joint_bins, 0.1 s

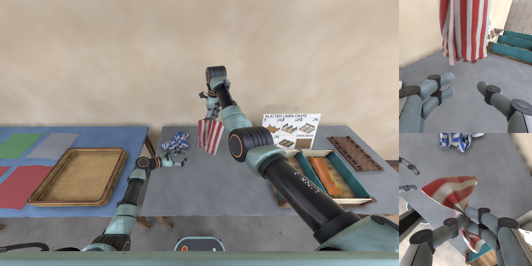R joints 67 -17 39 -7 -106 49, 660 -64 410, 0 0 -100, 82 -58 0, 0, tips 0 -6 143, 12 7 145, -12 7 145. L joints 4 5 82 71 -60 9, 547 90 223, 49 -78 -38, -85 -53 0, 34, tips 0 26 146, 12 -25 146, -12 -25 146. Torso joints 907. Base. Head 0 48. Camera 123 4 888, 67 0 -74, 0 -100 0

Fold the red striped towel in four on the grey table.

125 127 135 126 124 128 0 128 128 128 128 128 128 128 128 128 126 129 130 129 128 128 70 128 128 128 128 128 128 128 128 128 128 144 122 128 128 128
